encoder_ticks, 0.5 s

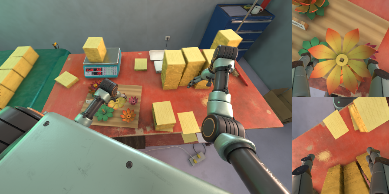R joints 48 -14 62 -10 -110 -83, 627 -119 1063, 0 0 -100, 0 100 0, 126, tips 0 -75 146, 12 74 147, -12 74 147. L joints -6 24 107 13 -89 138, 432 384 911, 20 17 -97, 66 -75 0, 117, tips 0 69 146, 12 -67 146, -12 -64 147. Torso joints 859. Base. Camera 119 28 1607, 50 21 -84, 38 -92 0
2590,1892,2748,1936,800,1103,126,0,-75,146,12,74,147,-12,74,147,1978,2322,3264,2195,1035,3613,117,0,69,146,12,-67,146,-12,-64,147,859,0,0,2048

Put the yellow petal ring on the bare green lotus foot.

2590,1892,2749,1936,799,1102,126,0,-75,146,12,74,147,-12,74,147,1927,2413,3283,2286,1071,3645,103,0,65,147,12,-63,148,-12,-64,148,859,0,0,2048
